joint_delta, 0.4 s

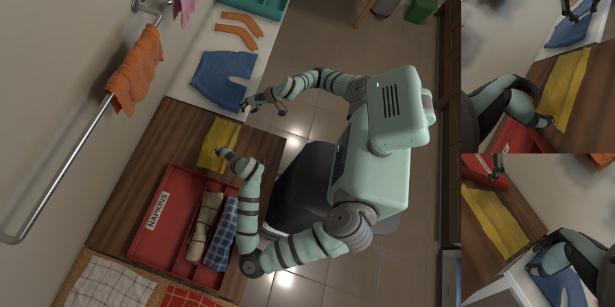R joints 31 45 -23 136 59 -104 75, 458 -167 92, 17 4 -98, 95 25 18, 25, tips 13 20 104, 18 58 106, 3 58 106. L joints 50 44 -42 125 61 -92 67, 480 74 86, 14 -4 -99, -84 52 -14, 47, tips 13 -9 104, 18 -69 105, 4 -70 105. Torso joints 202. Base. Camera 424 425 1024, 4 -38 -92, -95 -31 8

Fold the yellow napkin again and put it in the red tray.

R500500500500500500500501t500500500m500500500 L556489483411596588299501t500500500i500500500m500500500 B500500500
